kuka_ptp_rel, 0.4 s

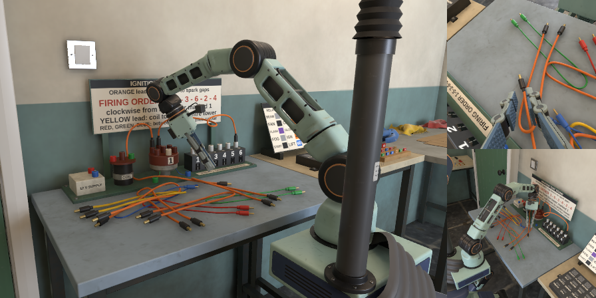R joints -15 42 2 69 -19 97 -33, 516 50 77, -34 -43 -84, -79 62 1, 19. Torso joints 164. Base. Camera -398 655 387, 79 -57 -23, -58 -81 2

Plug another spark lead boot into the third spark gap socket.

PTP_REL {A1 3.43, A2 -5.44, A3 0.92, A4 14.40, A5 -2.39, A6 -9.54, A7 0.03}
GRIP(19.6)
SET_torso({t1 1.4})
